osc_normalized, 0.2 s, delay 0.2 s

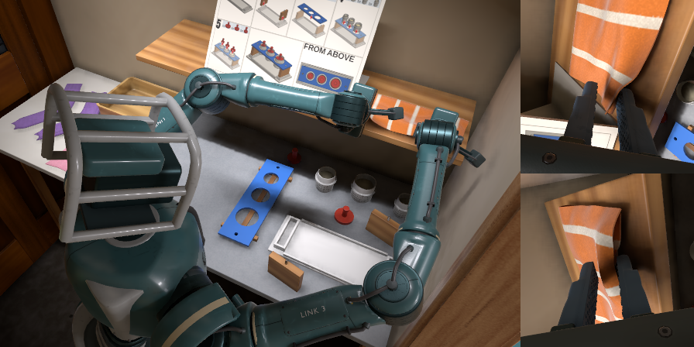R 708 -163 395, 76 31 -58, -51 -26 -82, 20. L 628 -7 398, 74 34 -58, -52 -25 -82, 20. Base. Camera -51 -475 1012, 42 53 -73, 80 -59 3

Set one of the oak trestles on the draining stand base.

[-0.131, -0.051, 0.099, 0.000, 0.000, 0.000, 0.64, -0.126, -0.057, 0.102, 0.000, 0.000, 0.000, 0.63, 0.000, 0.000, 0.000]
